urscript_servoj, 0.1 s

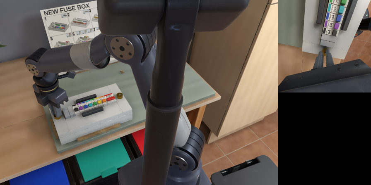R joints -45 32 83 0 66 100, 382 327 103, 0 0 -100, -82 -58 0, 11. Torso joints 523. Camera -290 292 806, 66 -28 -70, -36 -93 3
servoj([-0.7932, 0.5526, 1.4472, -0.0022, 1.1445, 1.7507])
rq_move(229)
set_torso([0.523])

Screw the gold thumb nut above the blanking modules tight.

servoj([-0.7913, 0.5504, 1.4422, 0.0043, 1.1556, 1.7461])
rq_move(187)
